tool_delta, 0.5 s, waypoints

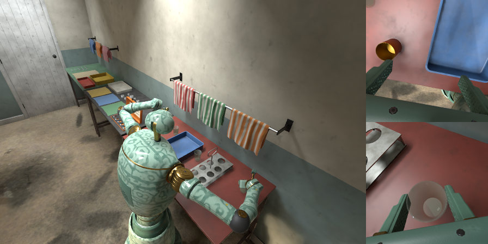R 431 1008 808, 8 71 70, 99 0 -11, 58. L -185 858 1232, 0 100 0, 63 0 -78, 110. Base. Camera 1084, 1 55 84, 100 -2 0

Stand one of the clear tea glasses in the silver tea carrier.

R527494481503500497497 L500500500 B500500500
